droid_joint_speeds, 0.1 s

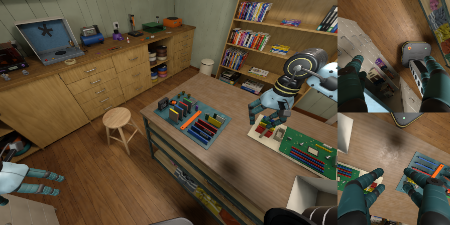R joints 97 91 -85 114 -85 101 144, 378 -415 288, 0 0 -100, 50 86 0, 37, tips 19 -27 131, 19 27 131, -19 27 131, -19 -27 131. L joints 99 104 -96 139 -90 93 -55, 298 358 232, 0 0 -100, 0 -100 0, 112, tips 19 66 131, 19 -66 131, -19 -66 131, -19 66 131. Torso joints 756. Base. Head -11 46. Camera 129 -14 658, 68 -13 -72, -18 -98 0

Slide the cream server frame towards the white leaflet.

[0.00, -0.02, 0.00, 0.00, 0.00, 0.00, 0.01, 0.66, 0.000, 0.000, 0.000, 0.000, 0.000, 0.000, 0.000, 0.000, 0.000, 0.000, 0.000, 0.000, 0.00, 0.00, -0.01, -0.02, 0.00, -0.01, -0.02, 0.00, 0.000, 0.000, 0.000, 0.000, 0.000, 0.000, 0.000, 0.000, 0.000, 0.000, 0.000, 0.000, 0.000, -0.088, -0.238, 0.58, 0.00, 0.00]
